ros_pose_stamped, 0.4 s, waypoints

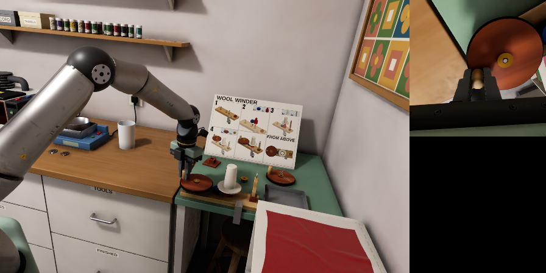R 628 36 845, 0 0 -100, 18 -98 -1, 17. Base. Camera 77 -615 1338, 65 67 -37, 74 -67 8
pose: {position: {x: 0.6278, y: 0.0362, z: 0.8445}, orientation: {x: -0.996, y: -0.089, z: 0.000, w: 0.002}}
gripper: {position: 0.0171}
base: {forward: 0.0000, left: 0.0000, turn_left: 0.000}

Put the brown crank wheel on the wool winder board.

pose: {position: {x: 0.6280, y: 0.0361, z: 0.8304}, orientation: {x: -0.996, y: -0.089, z: -0.001, w: 0.002}}
gripper: {position: 0.0000}
base: {forward: 0.0001, left: 0.0000, turn_left: 0.000}
